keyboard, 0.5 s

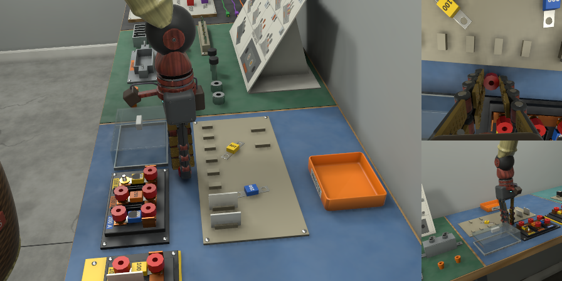R -76 553 709, 0 100 0, 20 0 -98, 23. Camera 583, -2 57 82, 100 4 0

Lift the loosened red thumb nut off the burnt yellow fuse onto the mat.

> a1 z15
